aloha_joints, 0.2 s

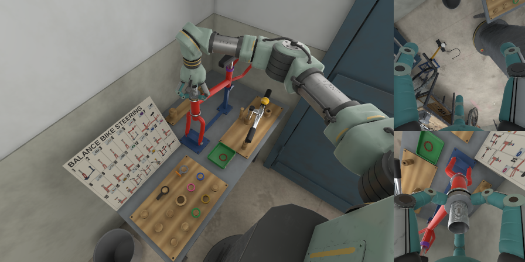R joints 82 47 -79 65 -134 112 165, 591 -405 319, 0 0 -100, 100 -7 0, 38, tips 0 -28 132, 23 13 132, -23 13 132. L joints 136 58 -106 102 -114 138 -98, 409 349 594, 0 0 -100, 0 -100 0, 142, tips 0 82 147, 71 -41 147, -71 -41 147. Torso joints 481. Base. Camera 246 47 897, 34 -45 -82, -82 -57 -3
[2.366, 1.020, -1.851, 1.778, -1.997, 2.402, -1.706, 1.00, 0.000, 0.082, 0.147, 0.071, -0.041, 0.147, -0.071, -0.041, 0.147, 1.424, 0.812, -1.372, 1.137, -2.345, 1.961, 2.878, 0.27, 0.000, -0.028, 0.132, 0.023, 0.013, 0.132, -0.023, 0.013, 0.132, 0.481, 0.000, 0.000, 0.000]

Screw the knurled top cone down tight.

[2.366, 1.020, -1.850, 1.779, -1.997, 2.402, -1.705, 1.00, 0.000, 0.082, 0.147, 0.071, -0.041, 0.147, -0.071, -0.041, 0.147, 1.430, 0.818, -1.381, 1.148, -2.337, 1.961, 2.826, 0.17, 0.000, -0.026, 0.131, 0.020, 0.011, 0.131, -0.020, 0.011, 0.131, 0.481, 0.000, 0.000, 0.000]
